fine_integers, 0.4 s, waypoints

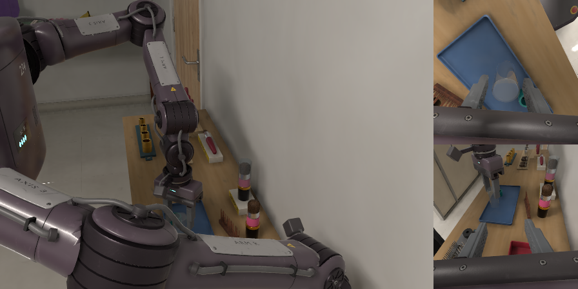R 536 -88 156, -33 87 -37, 93 36 0, 56. L 400 132 69, 0 0 -100, -83 55 0, 51. Base. Camera 385 -673 718, 12 87 -47, 99 -13 0
53566,-8765,15552,-11541,-16804,-7829,5608,39970,13171,6925,14844,-27666,-63,5147,0,0,0

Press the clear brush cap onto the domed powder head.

53582,-8755,15536,-11537,-16799,-7830,5608,39925,13153,2835,14855,-27689,-24,5147,6,4,2
